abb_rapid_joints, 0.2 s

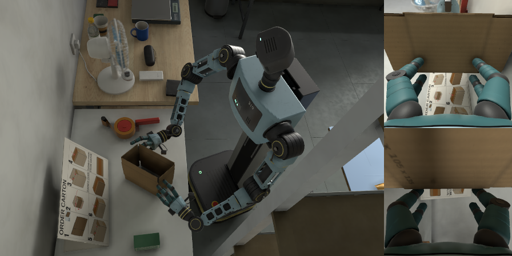R joints 25 34 -72 83 -78 -48 126, 570 -120 118, 98 20 0, 0 0 100, 87, tips 18 -52 131, 19 52 131, -19 52 131, -19 -52 131. L joints 11 10 -1 63 106 -73 -107, 519 104 117, 38 -93 0, 0 0 -100, 88, tips 19 52 131, 19 -52 131, -19 -52 131, -19 52 131. Torso joints 757. Base. Camera 718 558 1489, -28 -44 -85, -91 39 10
T_ROB_R: MoveAbsJ [24.8,33.6,-71.8,83.4,-78.0,-48.0,125.7], vmax, fine, tool0;
T_ROB_R: g_MoveTo 87.4;
T_ROB_R: Set_thumb [18.5,-51.9,130.9];
T_ROB_R: Set_index [18.6,51.7,131.1];
T_ROB_R: Set_middle [-18.6,52.0,131.2];
T_ROB_R: Set_ring [-18.6,-51.9,131.3];
T_ROB_L: MoveAbsJ [11.0,10.0,-0.8,63.0,105.6,-72.5,-106.5], vmax, fine, tool0;
T_ROB_L: g_MoveTo 88.1;
T_ROB_L: Set_thumb [18.7,52.1,130.7];
T_ROB_L: Set_index [18.6,-52.2,131.3];
T_ROB_L: Set_middle [-18.6,-52.2,131.3];
T_ROB_L: Set_ring [-18.6,52.2,130.9];
Set_torso [757.5];
Set_base [0.0,0.0,0.0];

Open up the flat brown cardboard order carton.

T_ROB_R: MoveAbsJ [24.9,31.9,-71.9,82.8,-77.7,-48.0,124.5], vmax, fine, tool0;
T_ROB_R: g_MoveTo 88.4;
T_ROB_R: Set_thumb [18.5,-51.5,130.9];
T_ROB_R: Set_index [18.6,52.7,131.1];
T_ROB_R: Set_middle [-18.6,51.7,131.2];
T_ROB_R: Set_ring [-18.6,-51.2,131.2];
T_ROB_L: MoveAbsJ [12.2,9.1,-1.4,61.7,104.9,-71.6,-106.8], vmax, fine, tool0;
T_ROB_L: g_MoveTo 87.4;
T_ROB_L: Set_thumb [18.7,52.0,130.8];
T_ROB_L: Set_index [18.6,-51.7,130.9];
T_ROB_L: Set_middle [-18.6,-52.5,130.5];
T_ROB_L: Set_ring [-18.6,52.5,130.9];
Set_base [-0.2,-0.1,0.0];
